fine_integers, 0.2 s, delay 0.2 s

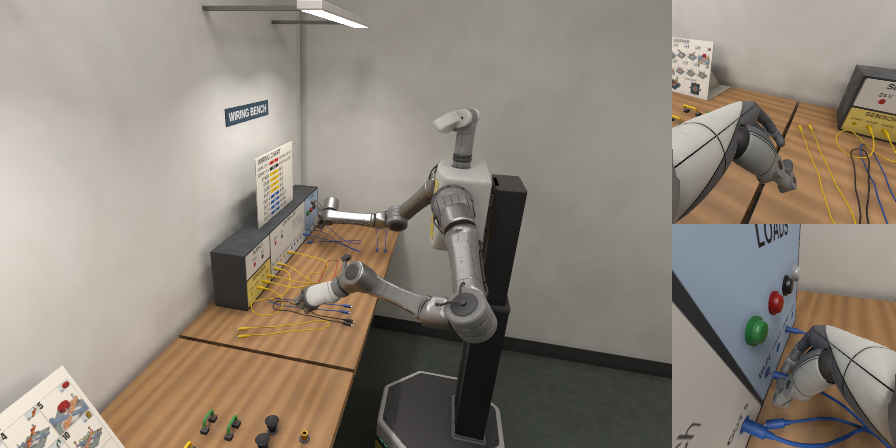R 760 -491 53, 54 16 -83, 2 -99 -17, 0, tips 18 39 122, 19 63 124, 7 48 69, -11 46 61. L 483 397 184, 35 -49 -80, -82 -57 0, 12, tips 16 -31 122, 18 -71 123, 7 -47 80, -11 -43 71. Base. Camera 122 1511 932, 23 -90 -37, -97 -25 2
75959,-49134,5347,-28508,384,-8346,0,1782,3948,12236,1879,6254,12376,717,4840,6858,-1083,4647,6078,48253,39685,18379,24240,-12610,8104,1209,1640,-3076,12244,1775,-7095,12343,691,-4715,7980,-1061,-4325,7094,0,0,0

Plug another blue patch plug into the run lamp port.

76261,-49102,5368,-28510,382,-8344,0,1682,5248,11736,2079,5054,11776,717,4840,6758,-1082,4644,6086,48242,39693,18377,24234,-12603,8102,1216,1696,-3070,12253,1781,-7017,12397,657,-4683,8020,-1066,-4338,7054,3,-7,-2
